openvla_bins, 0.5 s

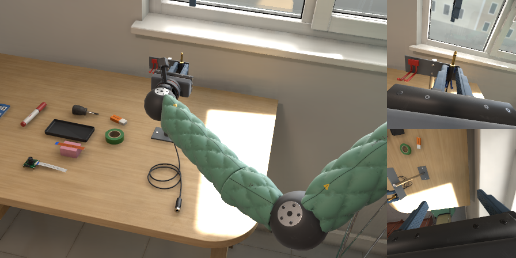R 6 -429 1560, -5 79 61, 15 -60 79, 110. L -38 -182 1451, 23 -56 79, 97 19 -15, 21. Camera 1831, 5 -79 -61

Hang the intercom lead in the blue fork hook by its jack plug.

128 128 128 128 128 128 255 126 133 121 128 128 128 43
